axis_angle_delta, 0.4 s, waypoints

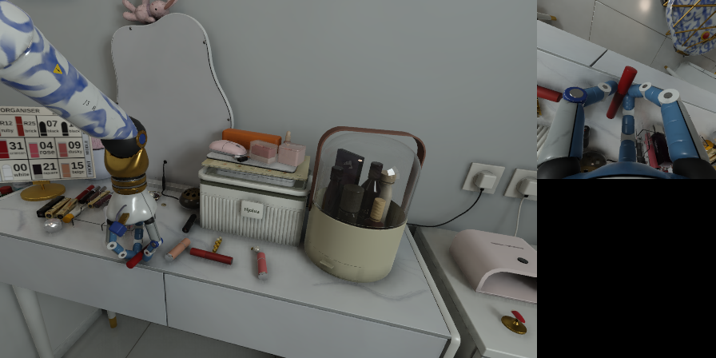R 502 -68 24, 0 0 -100, -49 87 0, 12, tips 0 -23 147, 11 6 143, -4 6 146. Base. Camera 370 -594 419, 63 67 -39, 75 -65 9

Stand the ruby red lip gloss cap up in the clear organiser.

position: 0.1 0.0 -0.7; rotation: -0.06 -0.14 -0.99 0.8; gripper: 0.0; thumb: 0.0 0.4 -0.2; index: 0.2 0.1 0.1; middle: -0.1 -0.3 -0.2
base: 0.0 0.0 0.0
